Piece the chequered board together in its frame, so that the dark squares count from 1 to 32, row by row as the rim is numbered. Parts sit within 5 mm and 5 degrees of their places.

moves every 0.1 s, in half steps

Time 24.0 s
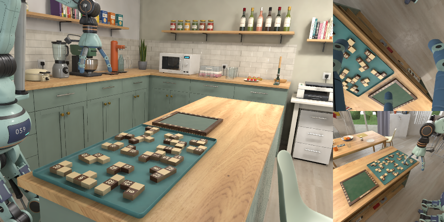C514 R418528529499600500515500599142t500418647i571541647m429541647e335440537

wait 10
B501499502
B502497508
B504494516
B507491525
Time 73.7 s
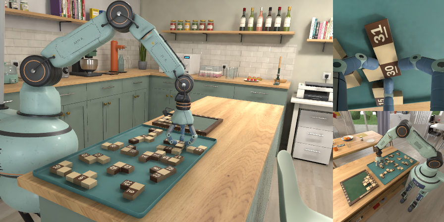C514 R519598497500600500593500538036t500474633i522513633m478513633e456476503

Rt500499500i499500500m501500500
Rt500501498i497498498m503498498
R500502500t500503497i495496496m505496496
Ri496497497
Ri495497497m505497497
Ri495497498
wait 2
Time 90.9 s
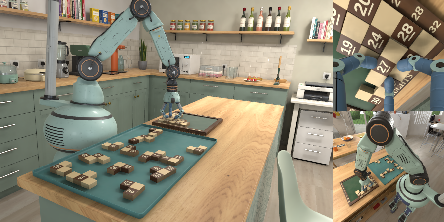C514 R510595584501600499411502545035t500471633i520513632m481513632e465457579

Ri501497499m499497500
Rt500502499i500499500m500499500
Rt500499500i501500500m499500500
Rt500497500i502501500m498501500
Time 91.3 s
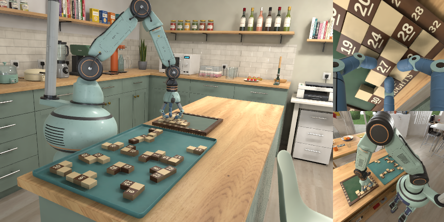C514 R510595584501600499411502545036t500470633i520513632m481513632e465457579

Rt500495500i504503500m496503500
Rt500497499i505503500m494503500
Rt500500499i505502500m494502500
hold
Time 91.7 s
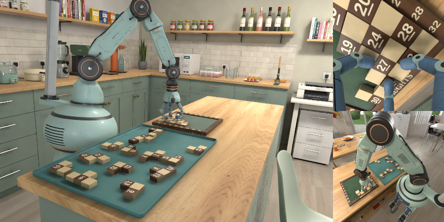C514 R510595584501600499411502545045t500467633i525516632m475515632e465457579

R500498500t500502500i502500501
R500488500
R498476498500502500500
R495470488500518500500
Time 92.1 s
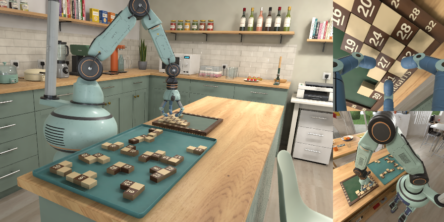C514 R510592584501600499411502546047t500469633i527516633m473516632e463456578

R489472473502536500500
R486480457502558500500
R481486443500578500500
R479490437500588502500
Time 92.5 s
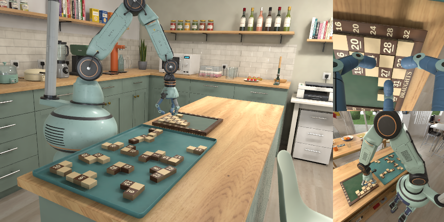C514 R506587574501600499445501583047t500469633i527516633m473516632e458452573

R479492435502590502500
R477498435500592500500
R477500435500592500500
R477502435500592500500
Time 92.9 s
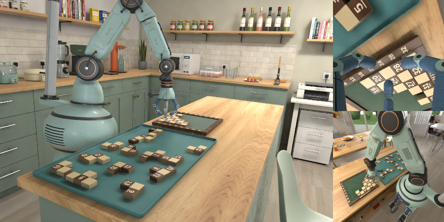C514 R501587559500600500511500599047t500469633i527516633m473516632e457449567

R477504433500592500500
R477506433500592500500
R477508437500590500500
R479510441500586500500
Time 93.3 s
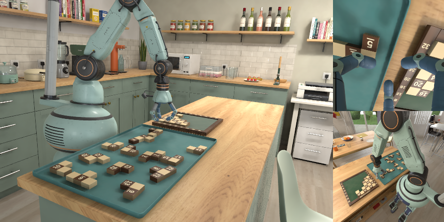C514 R497588545500600500572500569047t500469633i527516633m473516632e457449560

R481512447500574500500
R484514455500560500500
R488516465500548500500
R493516476498534500500
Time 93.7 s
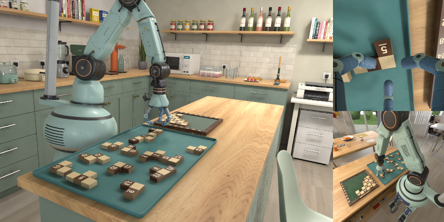C514 R494591537500600500593500536047t500469633i527516633m473516632e459450554

R497514486498522500500
R496508494
R498504498500502500500
hold
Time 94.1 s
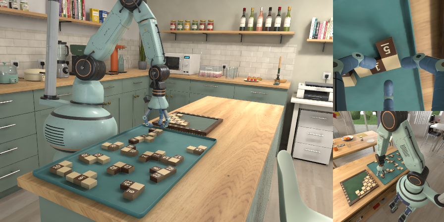C514 R493593535500600500597500526047t500469633i527516633m473516632e460451552

hold
R500512500
R500522500
R502524500
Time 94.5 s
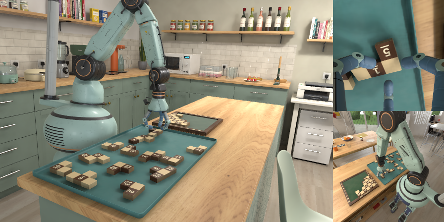C514 R493596535500600500596500526047t500469633i527516633m473516632e462452552

R502520500
R500512500
R500506500
hold
